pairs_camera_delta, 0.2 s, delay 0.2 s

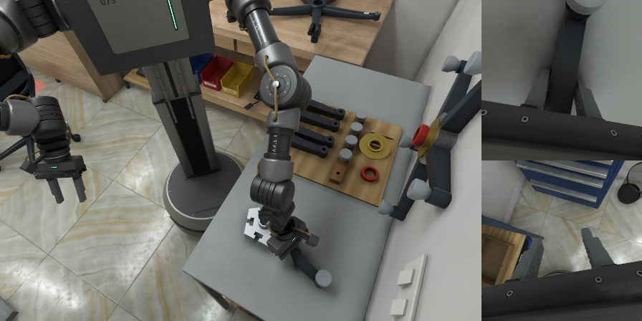R -485 107 820, 7 92 37, -100 6 4, 56. L 161 280 840, 34 74 58, -73 60 -33, 35. Camera 884, -7 -55 -83

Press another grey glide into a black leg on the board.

R: position x=+0 y=+0 z=+0 | L: position x=+0 y=-2 z=-4 rotation rx=-0.1 ry=+0.0 rz=+0.2 grip=+19
